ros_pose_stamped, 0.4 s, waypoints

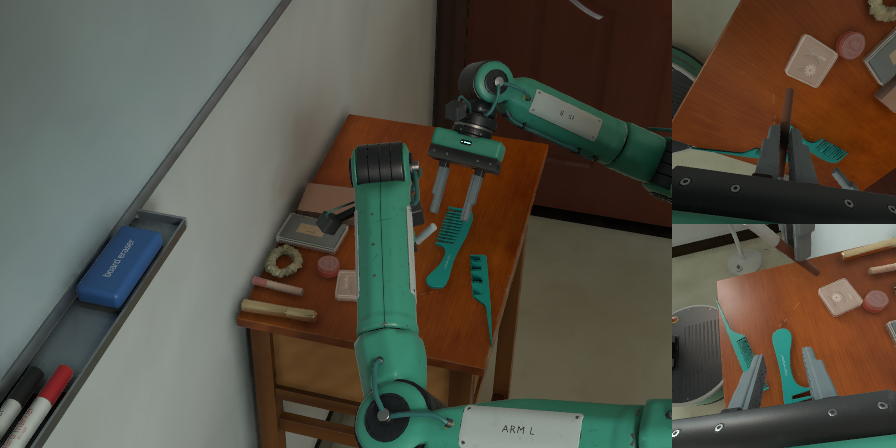R 512 -333 97, 9 67 -74, 100 -9 4, 40. L 562 -194 110, -3 -32 -95, 48 -84 26, 10. Camera 243 1050 1191, 25 -74 -62, -95 -30 -2
right_pose: {position: {x: 0.5121, y: -0.3332, z: 0.0974}, orientation: {x: -0.683, y: -0.633, z: -0.281, w: 0.232}}
right_gripper: {position: 0.0397}
left_pose: {position: {x: 0.5618, y: -0.1942, z: 0.1099}, orientation: {x: 0.957, y: 0.242, z: -0.056, w: 0.151}}
left_gripper: {position: 0.0099}

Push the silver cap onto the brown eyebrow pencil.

right_pose: {position: {x: 0.5120, y: -0.3487, z: 0.0766}, orientation: {x: -0.666, y: -0.653, z: -0.258, w: 0.252}}
left_pose: {position: {x: 0.5614, y: -0.1820, z: 0.0910}, orientation: {x: 0.972, y: 0.202, z: 0.079, w: 0.094}}
left_gripper: {position: 0.0000}
